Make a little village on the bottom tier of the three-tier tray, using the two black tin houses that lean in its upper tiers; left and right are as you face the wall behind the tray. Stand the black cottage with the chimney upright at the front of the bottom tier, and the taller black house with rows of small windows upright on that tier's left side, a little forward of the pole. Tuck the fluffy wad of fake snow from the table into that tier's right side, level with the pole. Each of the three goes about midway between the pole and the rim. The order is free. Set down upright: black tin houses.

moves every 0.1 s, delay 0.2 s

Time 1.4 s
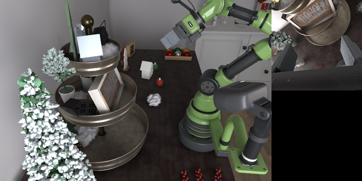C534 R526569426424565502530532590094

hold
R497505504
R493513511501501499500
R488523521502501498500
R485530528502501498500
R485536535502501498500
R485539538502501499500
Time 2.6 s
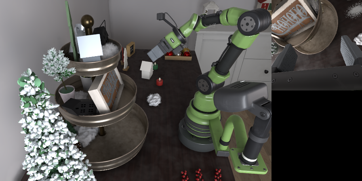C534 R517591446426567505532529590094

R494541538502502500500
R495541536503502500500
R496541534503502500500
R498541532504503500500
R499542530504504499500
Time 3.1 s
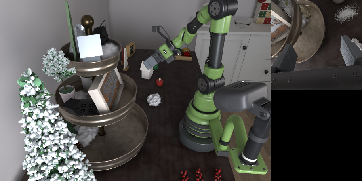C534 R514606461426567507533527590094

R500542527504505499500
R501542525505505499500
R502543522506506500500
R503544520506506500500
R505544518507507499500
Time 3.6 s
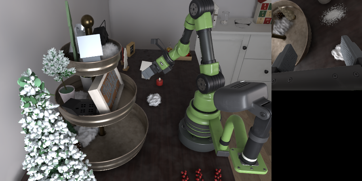C534 R514626475427567516539521590094

R506542515507507498500
R506538512507507498500
R506534509506507498500
R505525506505505499500
hold
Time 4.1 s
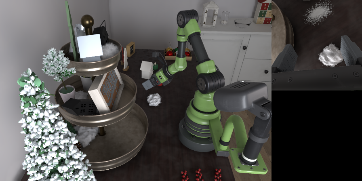C534 R516644482430566529548513587094

hold
R500501500
hold
hold
R501506500501501500500
R503515501502503499500
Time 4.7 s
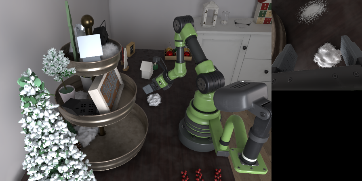C534 R517649483432565534551509586094

R505525503504505499500
R506532504505507499500
R507534504506508499500
R507533502505507498500
R506529501504505498500
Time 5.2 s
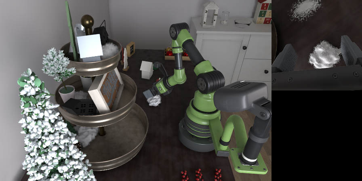C534 R519658484435564541556505583094

R503524500502503499500
R502517500
hold
hold
R500500500500500500460
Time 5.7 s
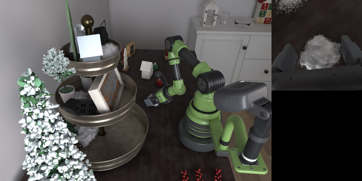C534 R521668484438563547561500579094

R500500500500500500460
R500500500500500500460
R500500500500500500490
R500500500500500500490
R500500500500500500490
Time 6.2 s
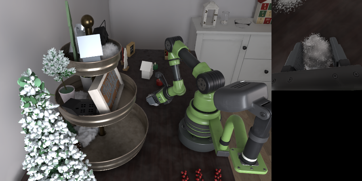C534 R521669484438563547561500579053

R500500500500500500490
R500500500500500500490
R500500500500500500490
R500500500500500500490
R500500500500500500490
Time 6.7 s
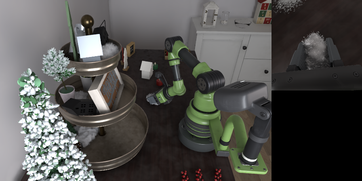C534 R521669484438563547561500579039

R500500500500500500490
R500500500500500500490
hold
R500500500500500500490
R500500500500500500490
R500500500500500500490
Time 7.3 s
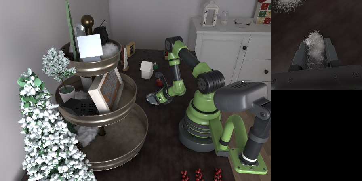C534 R521669484438563547561500579027

hold
hold
R499493500
R498483499501499500500
R492472497501496502500
R485465494501492504500
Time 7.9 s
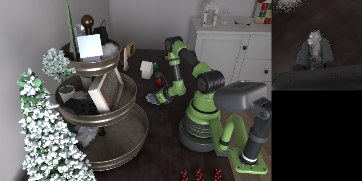C534 R521668484438563547561500579022

R478464490501488506500
R474468486501485507500
R474474483501484508500
R475478483502485508500
R478482483502487507500
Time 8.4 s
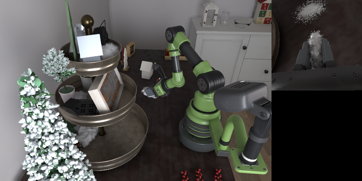C534 R514655481430559540551502586022

R481486485501489505500
R487490488500492504500
R493495493500495502500
hold
hold
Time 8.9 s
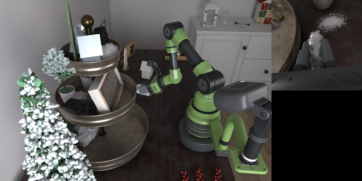C534 R505647475419551527534504594022

hold
R495496496501496501500
R491492490502493502500
R485488484502489503500
R482485478502486503500
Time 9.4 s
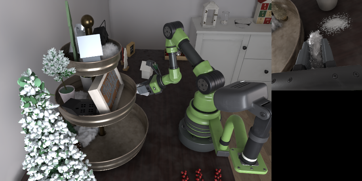C534 R503646473417550524530504595022

R476484470502484503500
R471486464501485503500
R463500466498491501500
R456515473494499498500
R452527481491506495500
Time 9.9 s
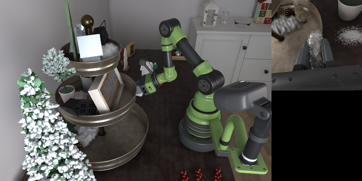C534 R495641464412546510512502599022

R453531486489510494500
R460528489488512494500
R469523491488513494500
R477518494488512495500
R482515496489511496500
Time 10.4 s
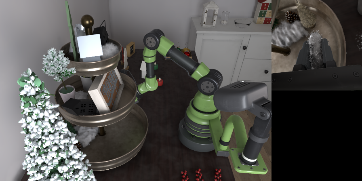C534 R474651455416553509520515597022

R485513497491510497500
R488513497493509497500
R490513497494506497500
R492513498496504498540
R495510499498503499540
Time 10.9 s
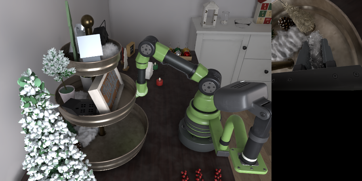C534 R467658453421559514536527590022

R498505500499502500540
R500502500500500500537
hold
R500500500500500500500
hold
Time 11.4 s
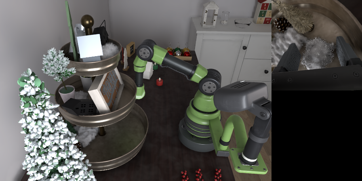C534 R465661453422560515539529588085

hold
hold
R502491499501495502500
R505482498503490505500
R508477498506482509500
R510477499509477511500
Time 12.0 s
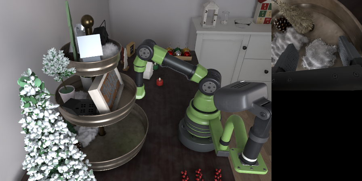C534 R465660452421560514538529588085

R514477504512473510500
R519475509515472508490
R524475516519474503500
R526475522522476499479
R527475525525478494500
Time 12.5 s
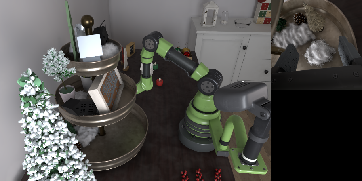C534 R471650453413549494503518598081

R527475525526480491500
R524473523527482489500
R520470521528484487500
R514467519529486486500
R510464517529488486500
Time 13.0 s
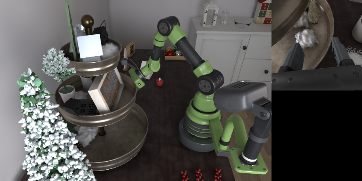C534 R482639462421560485470485594060

R507463515530490487500
R505462514531492488500
R503463512533493490500
R501465510533493492500
R499467508533492495500
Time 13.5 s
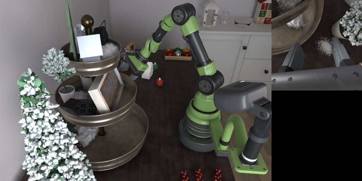C534 R487624469437578502448457574060

R497468507533491498500
R495469506532489501500
R493470505531488503500
R492472504529486505500
R491473503527485507500
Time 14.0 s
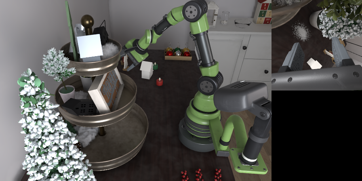C534 R487609473441574533437433538060

R490473501525481509500
R488472499524478510500
R487473495523475510500
R487474493520474510500
R488475492518473511500
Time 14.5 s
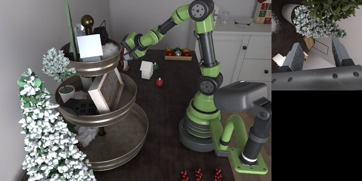C534 R483597475426551544440420492060

R489475491517472511500
R490476491516471510500
R491476490516470509500
R493477490515470509500
R494477489514470509500
